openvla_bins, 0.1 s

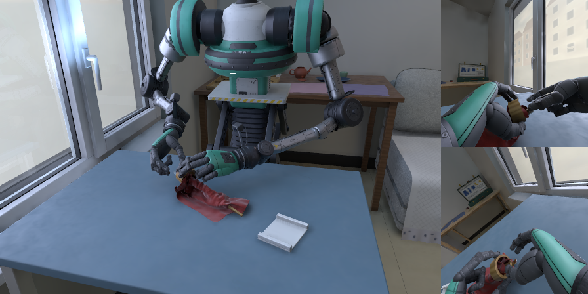R -130 54 914, 50 69 -52, -86 35 -37, 32, tips 15 24 124, 24 71 125, 6 71 125, -10 40 66, -21 39 59. L -90 73 895, -84 50 22, 39 27 88, 46, tips 16 -16 124, 24 -77 126, 6 -77 125, -11 -43 56, -22 -42 51. Base. Camera 478, -3 -92 -39

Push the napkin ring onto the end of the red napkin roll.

129 129 128 126 131 129 66 129 133 127 127 125 128 128 125 127 128 128 126 128 128 126 128 128 128 128 128 128 84 128 128 128 128 128 128 128 128 128 128 128 128 128 128 128 128 128 128
